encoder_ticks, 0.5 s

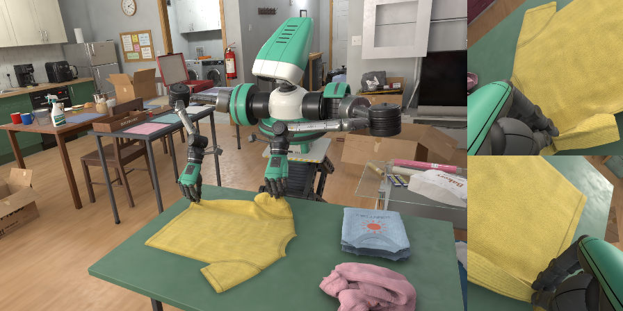R joints -44 118 41 122 64 -51 68, 497 -233 41, -15 1 -99, 99 0 -15, 0, tips 16 39 125, 22 52 126, 6 52 126, -13 47 122, -27 49 110. L joints 108 43 -97 124 62 -85 91, 466 75 95, -15 -2 -99, -98 -13 15, 0, tips 11 -48 123, 22 -49 125, 1 -53 127, -12 -46 122, -27 -49 110. Torso joints 166. Base. Camera 1429 481 628, -81 -47 -34, -47 88 -9
1552,3392,2511,3433,2782,1466,2823,0,16,39,125,22,52,126,6,52,126,-13,47,122,-27,49,110,3274,2535,949,3457,2758,1081,3079,0,11,-48,123,22,-49,125,1,-53,127,-12,-46,122,-27,-49,110,166,0,0,2048

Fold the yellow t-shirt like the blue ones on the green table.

1546,3436,2527,3368,2889,1462,2754,0,22,87,95,18,24,111,5,38,118,-12,48,122,-27,49,110,3270,2512,980,3322,2833,1131,2898,0,22,-89,97,18,-24,112,5,-37,118,-12,-46,122,-27,-49,110,166,0,0,2048
